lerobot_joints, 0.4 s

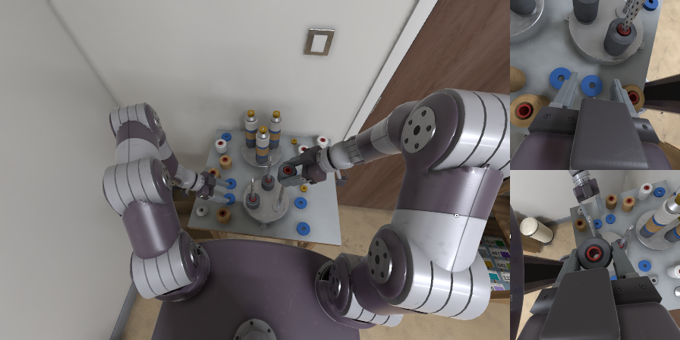R joints 4 4 31 116 -116 -52 39, 362 -51 289, 5 70 -71, 100 -8 -1, 59. L joints 26 50 28 101 -107 -45 1, 381 175 69, 12 -69 -71, -99 -17 0, 62. Torso joints 796. Base. Camera 11 9 838, 54 6 -84, 12 -99 0
{"right_j1.pos": 3.9, "right_j2.pos": 4.1, "right_j3.pos": 30.7, "right_j4.pos": 116.5, "right_j5.pos": -115.6, "right_j6.pos": -51.6, "right_j7.pos": 38.5, "right_grip.pos": 62, "left_j1.pos": 25.6, "left_j2.pos": 50.2, "left_j3.pos": 28.1, "left_j4.pos": 100.5, "left_j5.pos": -106.6, "left_j6.pos": -45.0, "left_j7.pos": 1.2, "left_grip.pos": 66, "t1.pos": 795.7, "forward.pos": 0.0, "left.pos": 0.0, "turn_left.pos": 0.0}

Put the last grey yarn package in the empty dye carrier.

{"right_j1.pos": 3.6, "right_j2.pos": 7.0, "right_j3.pos": 34.2, "right_j4.pos": 115.1, "right_j5.pos": -111.4, "right_j6.pos": -49.3, "right_j7.pos": 32.4, "right_grip.pos": 56, "left_j1.pos": 24.0, "left_j2.pos": 57.0, "left_j3.pos": 30.1, "left_j4.pos": 94.6, "left_j5.pos": -102.0, "left_j6.pos": -44.5, "left_j7.pos": -3.2, "left_grip.pos": 66, "t1.pos": 795.8, "forward.pos": 0.1, "left.pos": 0.1, "turn_left.pos": 0.0}
